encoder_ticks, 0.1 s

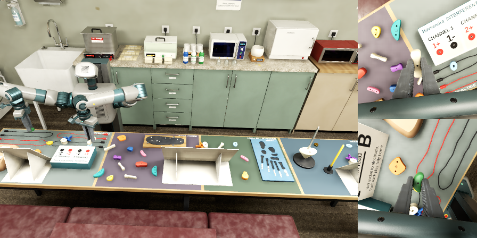R joints 149 60 -117 121 -54 98 -42, 413 -336 161, 0 0 -100, -99 -16 0, 19. L joints 131 24 -105 88 126 -95 38, 573 109 206, 0 0 -100, -38 -92 0, 15. Torso joints 424. Base. Camera 1639 585 1178, -79 3 -61, 3 100 2
3739,2735,720,3430,1431,3165,1570,19,3540,2325,853,3050,3487,971,2478,15,424,0,0,2048

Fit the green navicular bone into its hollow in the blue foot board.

3739,2735,722,3429,1432,3166,1570,0,3539,2325,854,3050,3486,970,2479,0,449,0,0,2048
